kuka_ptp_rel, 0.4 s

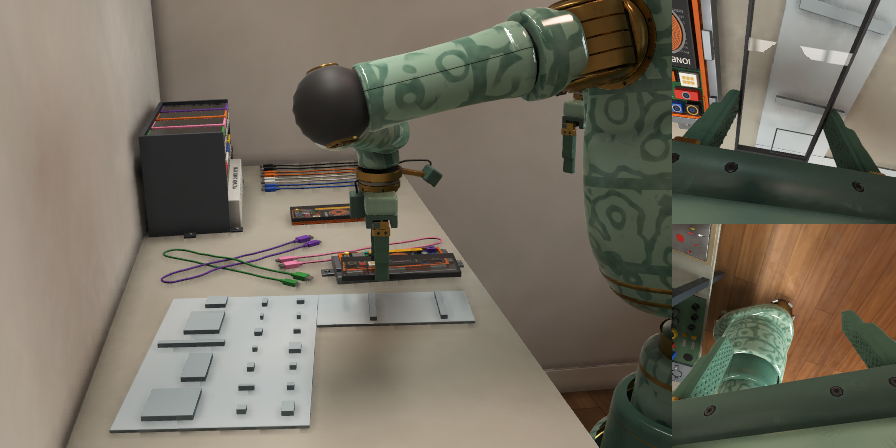R joints 102 61 -109 128 -126 91 -139, 379 -254 890, -1 0 -100, 0 -100 0, 110. L joints 80 66 -96 122 96 -89 -44, 386 291 826, 1 0 -100, -77 64 0, 84. Torso joints 296. Base. Camera -504 1121 1285, 73 -61 -31, -65 -76 -3

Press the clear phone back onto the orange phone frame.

R: PTP_REL {A1 0.06, A2 0.02, A3 0.01, A4 0.08, A5 0.00, A6 0.05, A7 0.03}
L: PTP_REL {A1 3.22, A2 -13.78, A3 1.53, A4 -12.32, A5 5.77, A6 -3.39, A7 4.08}
L: GRIP(74.0)
